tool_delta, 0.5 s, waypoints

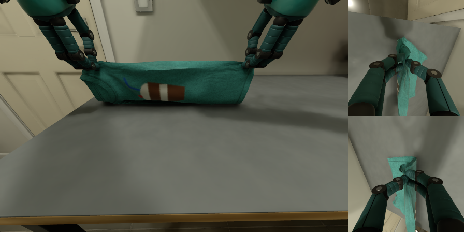R 182 31 305, -1 89 45, 0 45 -89, 0, tips 0 -3 144, 12 8 146, -12 8 146. L -194 33 296, -1 89 45, -1 -45 89, 0, tips 0 7 146, 12 -9 147, -12 -10 147. Base. Head 0 32. Camera 162, 0 52 85, 100 0 0

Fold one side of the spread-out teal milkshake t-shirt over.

R500559522485500500500t500525484i500481491m500480490 L500441522516499500500t500473483i500523488m500522489 B500500500 E499499
